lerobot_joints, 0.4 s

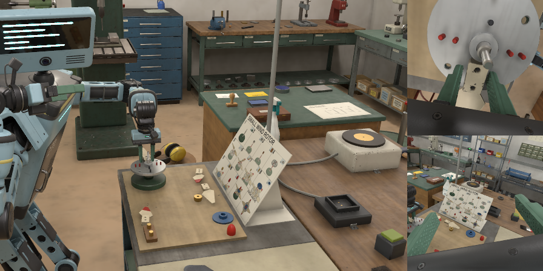R joints 48 69 58 121 -64 85 -17, 286 -408 548, 79 61 -7, 58 -70 42, 110. L joints 101 38 -83 116 -97 94 2, 423 139 101, 0 0 -100, -97 -25 0, 35. Torso joints 450. Base. Camera 610 -1607 933, 2 92 -38, 100 -1 3
{"right_j1.pos": 47.6, "right_j2.pos": 68.6, "right_j3.pos": 57.7, "right_j4.pos": 120.6, "right_j5.pos": -63.9, "right_j6.pos": 85.1, "right_j7.pos": -16.5, "right_grip.pos": 100, "left_j1.pos": 100.9, "left_j2.pos": 37.8, "left_j3.pos": -82.6, "left_j4.pos": 116.1, "left_j5.pos": -97.3, "left_j6.pos": 94.1, "left_j7.pos": 2.0, "left_grip.pos": 32, "t1.pos": 450.1, "forward.pos": 0.0, "left.pos": 0.0, "turn_left.pos": 0.0}

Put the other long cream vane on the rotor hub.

{"right_j1.pos": 47.6, "right_j2.pos": 68.6, "right_j3.pos": 57.6, "right_j4.pos": 120.6, "right_j5.pos": -63.9, "right_j6.pos": 85.0, "right_j7.pos": -16.5, "right_grip.pos": 100, "left_j1.pos": 103.0, "left_j2.pos": 37.8, "left_j3.pos": -80.6, "left_j4.pos": 113.8, "left_j5.pos": -94.5, "left_j6.pos": 95.7, "left_j7.pos": -0.2, "left_grip.pos": 32, "t1.pos": 450.1, "forward.pos": 0.0, "left.pos": 0.0, "turn_left.pos": 0.0}
